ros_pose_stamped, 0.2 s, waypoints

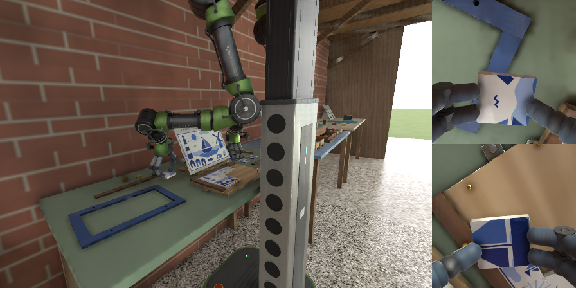R 193 -70 70, -3 -1 -100, -90 43 2, 42, tips 0 -30 129, 12 30 131, -12 30 131. L 274 294 78, 0 0 -100, 26 -96 0, 42, tips 0 29 129, 12 -30 131, -12 -30 131. Base. Camera -388 720 358, 65 -73 -21, -75 -66 -3
right_pose: {position: {x: 0.1930, y: -0.0705, z: 0.0699}, orientation: {x: 0.536, y: -0.844, z: -0.004, w: 0.015}}
right_gripper: {position: 0.0421}
right_thumb: {thumb_x: 0.0000, thumb_y: -0.0295, thumb_z: 0.1290}
right_index: {index_x: 0.0115, index_y: 0.0296, index_z: 0.1308}
right_middle: {middle_x: -0.0115, middle_y: 0.0296, middle_z: 0.1309}
left_pose: {position: {x: 0.2738, y: 0.2937, z: 0.0778}, orientation: {x: -0.991, y: -0.132, z: -0.001, w: 0.000}}
left_gripper: {position: 0.0421}
left_thumb: {thumb_x: 0.0000, thumb_y: 0.0289, thumb_z: 0.1290}
left_index: {index_x: 0.0115, index_y: -0.0303, index_z: 0.1308}
left_middle: {middle_x: -0.0115, middle_y: -0.0302, middle_z: 0.1311}
base: {forward: 0.0000, left: 0.0000, turn_left: 0.000}

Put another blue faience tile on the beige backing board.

right_pose: {position: {x: 0.1613, y: -0.0113, z: 0.0637}, orientation: {x: 0.665, y: -0.747, z: -0.006, w: 0.008}}
right_gripper: {position: 0.0273}
right_thumb: {thumb_x: 0.0000, thumb_y: -0.0095, thumb_z: 0.1190}
right_index: {index_x: 0.0115, index_y: 0.0136, index_z: 0.1248}
right_middle: {middle_x: -0.0115, middle_y: 0.0136, middle_z: 0.1248}
left_pose: {position: {x: 0.2739, y: 0.2941, z: 0.0777}, orientation: {x: -0.991, y: -0.132, z: 0.000, w: 0.000}}
left_gripper: {position: 0.0273}
left_thumb: {thumb_x: 0.0000, thumb_y: 0.0089, thumb_z: 0.1190}
left_index: {index_x: 0.0115, index_y: -0.0153, index_z: 0.1249}
left_middle: {middle_x: -0.0115, middle_y: -0.0137, middle_z: 0.1246}
base: {forward: 0.0001, left: -0.0001, turn_left: 0.000}
